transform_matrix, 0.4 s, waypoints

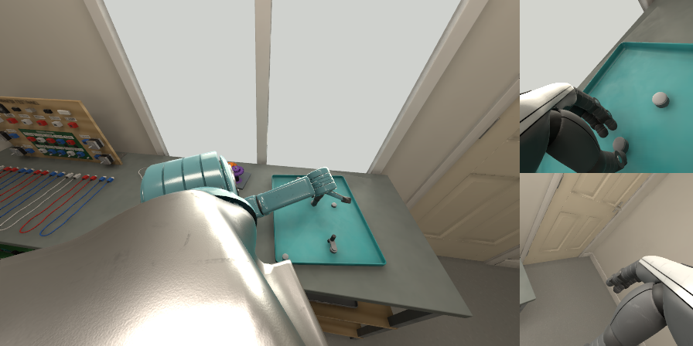R 459 -111 506, 0 0 -100, 100 0 0, 96, tips 15 -12 123, 21 106 124, 4 106 125. L 446 435 34, 0 0 -100, -58 -81 0, 29, tips 15 -25 124, 24 -68 126, 7 -69 125. Base. Head 71 42. Camera 93 79 577, 24 71 -66, 95 -32 0
right matrix: 0.000 1.000 -0.001 0.459 1.000 0.000 0.000 -0.111 0.000 -0.001 -1.000 0.506; gripper: 0.096; thumb: 0.015 -0.012 0.123; index: 0.021 0.106 0.124; middle: 0.004 0.106 0.125
left matrix: 0.814 -0.580 0.003 0.446 -0.580 -0.814 0.003 0.435 0.001 -0.004 -1.000 0.034; gripper: 0.029; thumb: 0.015 -0.025 0.124; index: 0.024 -0.068 0.126; middle: 0.007 -0.069 0.125
base: 0.000 0.000 0.000
head: 1.243 0.727

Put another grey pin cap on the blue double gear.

left matrix: 0.814 -0.581 0.003 0.446 -0.581 -0.814 0.003 0.435 0.000 -0.004 -1.000 0.019
